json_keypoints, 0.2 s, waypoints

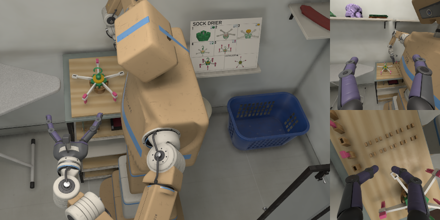R 23 -541 148, -28 13 -95, 41 91 1, 30, tips 0 -24 146, 0 23 147. L 275 126 672, -12 -99 -7, -99 12 6, 126, tips 0 75 146, 0 -74 147. Base. Camera 203 727 1567, -18 -54 -82, -98 19 9
{"right": {"points": [56.3, -556.8, 262.1, 12.7, -563.6, 147.8, 33.0, -518.2, 148.1], "thumb": [0.0, -23.5, 145.8], "index": [0.0, 22.9, 146.5]}, "left": {"points": [289.5, 245.2, 680.0, 202.7, 134.8, 675.9, 347.6, 117.9, 667.3], "thumb": [0.0, 74.6, 146.0], "index": [0.0, -74.1, 146.5]}, "base": [0.0, 0.0, 0.000]}

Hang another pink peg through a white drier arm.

{"right": {"points": [28.2, -593.5, 253.4, -13.9, -608.3, 139.1, -0.4, -559.8, 139.0], "thumb": [0.0, -23.9, 145.9], "index": [0.0, 23.0, 146.5]}, "left": {"points": [289.5, 245.1, 679.9, 202.7, 134.7, 675.8, 347.6, 117.8, 667.4]}}
